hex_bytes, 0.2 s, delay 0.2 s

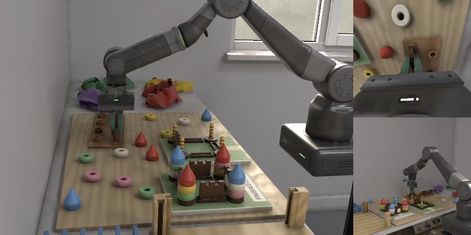R -169 462 1273, 0 100 0, -100 0 -10, 10. Base. Camera 1339, 1 31 95, 100 -4 0

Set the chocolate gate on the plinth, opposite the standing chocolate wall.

8357066837EA7EF7E3EBB800800800
